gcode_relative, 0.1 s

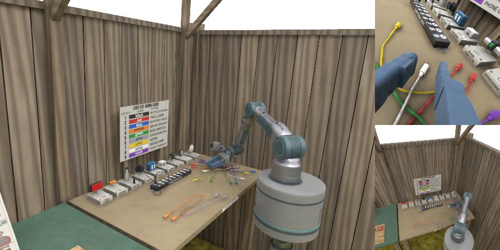R 592 -229 890, 57 74 -37, 81 -57 12, 34. Base. Camera -196 1503 1619, 48 -85 -23, -87 -50 5

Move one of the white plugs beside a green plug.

G91 G1 X0.5 Y3.3 Z-0.3 A0.0 B0.0 C-1.2 S33.8
